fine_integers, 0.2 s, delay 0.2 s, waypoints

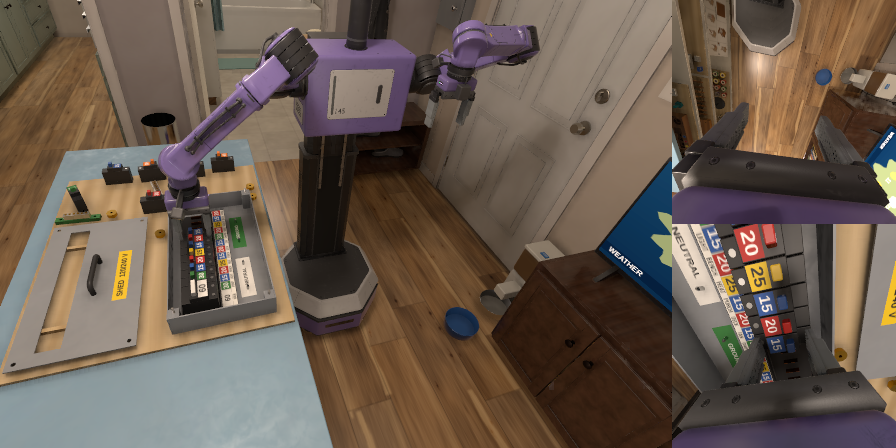R 361 -514 898, 0 0 -100, 1 -100 0, 58. L 301 197 1134, 0 0 -100, 0 100 0, 94. Base. Camera 1115 -430 1562, -70 28 -66, 30 95 9
36149,-51438,89811,-31408,-127,2,5792,30092,19722,113420,28,-31416,36,9400,0,0,0

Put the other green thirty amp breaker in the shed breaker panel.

35833,-51820,93179,-31394,-120,-144,5821,30045,19704,113414,26,-31422,34,9400,5,1,7
